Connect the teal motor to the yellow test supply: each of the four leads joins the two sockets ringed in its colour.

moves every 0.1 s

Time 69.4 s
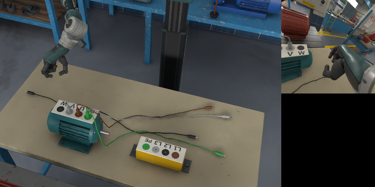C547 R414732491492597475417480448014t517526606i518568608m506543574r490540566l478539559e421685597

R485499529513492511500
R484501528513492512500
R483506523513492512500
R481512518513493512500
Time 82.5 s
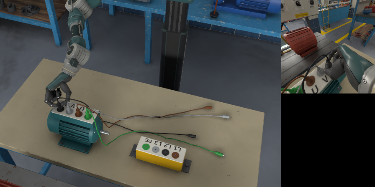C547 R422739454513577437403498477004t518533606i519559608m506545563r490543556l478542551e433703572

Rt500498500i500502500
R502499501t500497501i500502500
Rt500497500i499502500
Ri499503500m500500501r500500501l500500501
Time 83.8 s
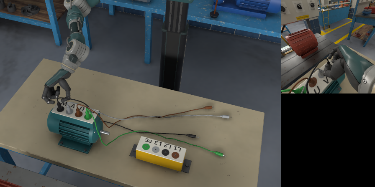C547 R422734454513577437403498477012t517528607i517566608m506543574r490541565l478540559e432700572

Rt501505500i501494500
hold
Rt500503500i501495500
hold
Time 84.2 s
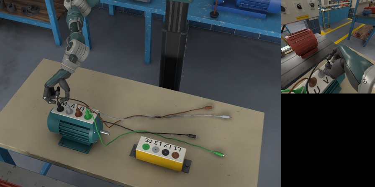C547 R422734454513577437403498477004t518532607i518560608m506543574r490541566l479539560e432700572

Rt500502500
Rt500502500
Rt500503500
Rt500501498i500496498r500500499l500500499
Rt500500499i500499500r499500500l500499500
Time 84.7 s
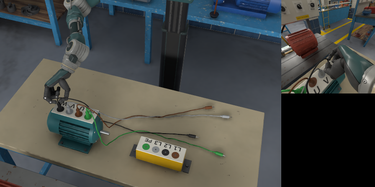C547 R422734454513577437403498477000t518536606i519556608m506543574r490540566l479539559e432701572

R502500501t500501499i500498499
R502503501t500501501i500501500
R501507501i500501500
R501509501
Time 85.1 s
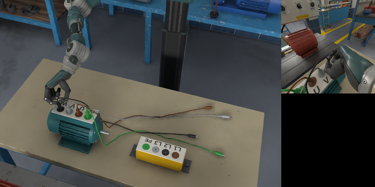C547 R422736454513576437403498477000t519537606i519557608m506543574r490540566l479539560e432701572

R501509501r501500500l500501500
R501511501t498499501
R501513501
R501515501i499501501
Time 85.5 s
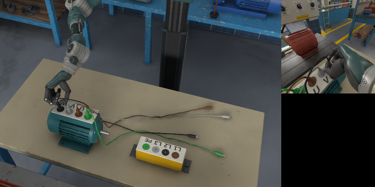C547 R423737454513576436403497477000t519537605i519557607m506543574r490540566l479539560e433702572

R501516501i500499500
R501514501t498503499i500497499m500500498r500500498l500500498
R501515501t499505498i501495498m500500497r500500497
R501516501t499507498i501494498m500500497l501500497
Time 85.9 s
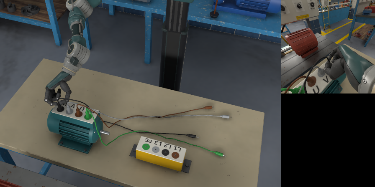C547 R423738454513576436403497477000t520536604i519557606m506543572r491540564l478539558e433702572

Rt499508498i501493498m500500497r500500497
R501512501t499509497i501492497m500500497r499500497l501501498
R501508501t499507498i501494498r500500498l500500498
R501505500t499502499i500498499m500500501r500500501l500500501
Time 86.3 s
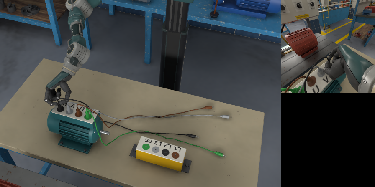C547 R422738454513576436403497477000t520536604i519557606m507543569r490540561l479540555e433702572

R501501500t500499500i500501500m500500502
R501500500t500498500i500502500r500500502
Rt500498500i500503500
Rt500497501i500503501
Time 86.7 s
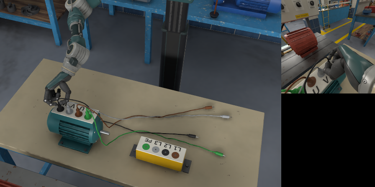C547 R422738453513577437403498477001t520535604i519559605m506543570r490540563l479540557e433702572

Rt499494501i499505501m500500501
Rt498493502i499506501m500500502r500500501l500499501
Rt497493503i499505501m500500503r500500502
Rt498497502i499503501l500500502
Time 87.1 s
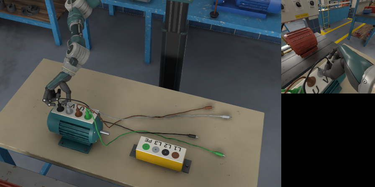C547 R422738453513577437403498477012t518527606i518565607m506543573r491540565l479539558e433702572

R501498504t499500501
R500497507l500500501
R498495513m500500501r500500501
R498493519500499500500t500499500i500502501
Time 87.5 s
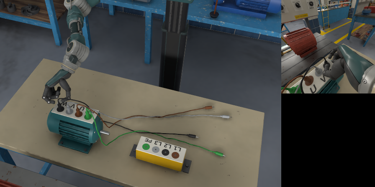C547 R422737457513577437403498477012t518528607i518566607m506543574r491540566l479539559e432702575

R500492526501497501500
R504492532503495502500e485485528
R510492537504492503500e484481532
R517494540505489503500e485479535
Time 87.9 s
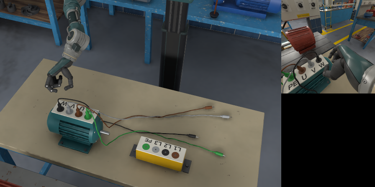C547 R424734471516580442405495468014t518527607i518568608m506543574r491540566l479539560e426696587

R523495541506486504500
R527495539507484505500
R532496530508484505500
R537498518507485505500
